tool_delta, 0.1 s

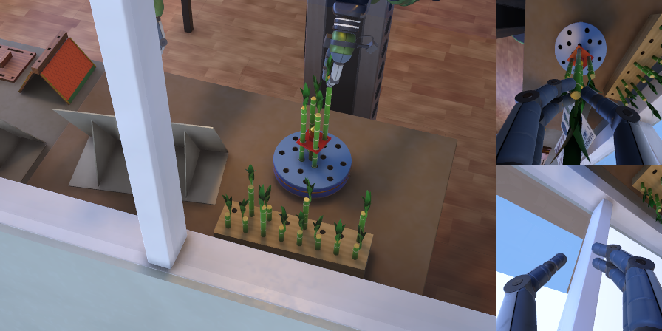R -260 1053 1205, -15 76 -63, 93 32 17, 34, tips 0 -26 146, 12 25 147, -12 25 147. L 178 1245 1337, -17 99 2, -6 1 -100, 5, tips 0 10 146, 12 -13 146, -12 -11 147. Base. Camera 1602, -1 76 65, 100 2 0

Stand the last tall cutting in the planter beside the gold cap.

R500500500500500500501t500500500i500500500m500500500 L506499530500500500497t500498499i500502499m500501500 B500500500
